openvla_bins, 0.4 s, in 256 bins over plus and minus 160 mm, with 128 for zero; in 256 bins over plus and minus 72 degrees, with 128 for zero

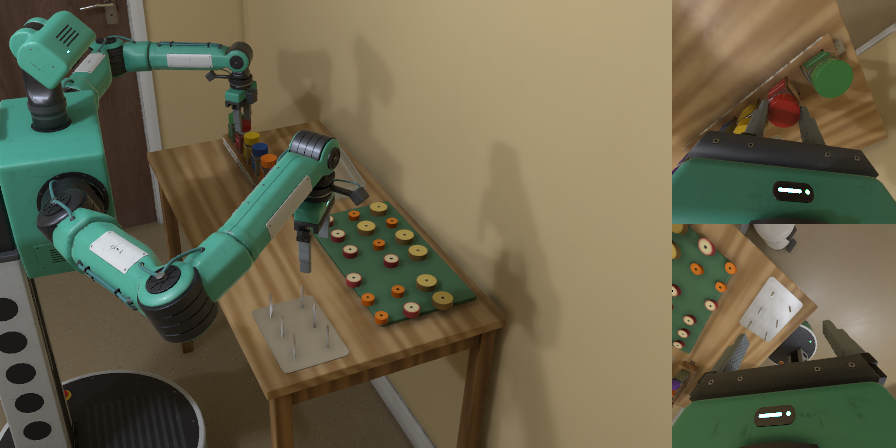R -40 47 1503, -1 83 55, -27 53 -80, 110. L -276 -297 2325, -1 83 55, 40 -50 77, 44. Base. Camera 1154, 1 -83 -55

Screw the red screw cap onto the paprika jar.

128 128 128 128 128 128 255 128 133 131 128 154 145 72 128 128 128
